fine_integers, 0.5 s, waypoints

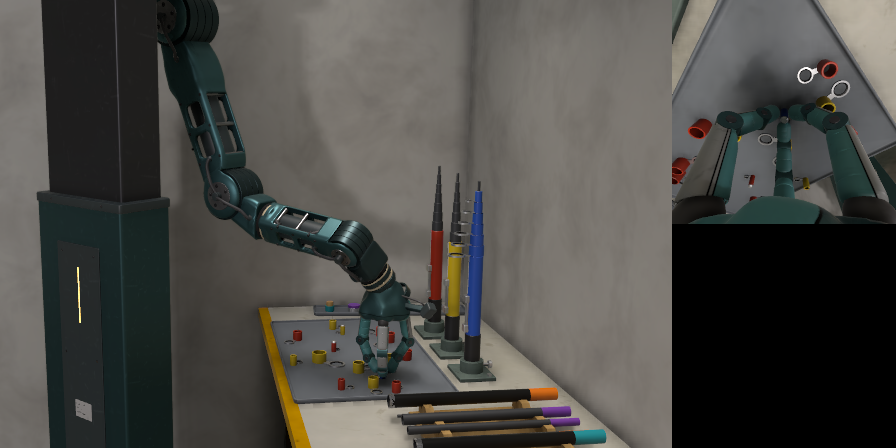R 180 -404 27, 0 0 -100, -87 49 0, 13, tips 0 -15 152, 13 8 152, -13 7 153. Base. Camera -1062 -1232 548, 79 59 -17, 61 -80 1
17981,-40423,2747,15866,-27094,-28,1344,0,-1509,15223,1323,764,15236,-1272,735,15250,0,0,0

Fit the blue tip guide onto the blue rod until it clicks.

17988,-40392,2452,15869,-27096,-11,0,0,-910,15058,633,325,14953,-534,297,14969,2,0,2
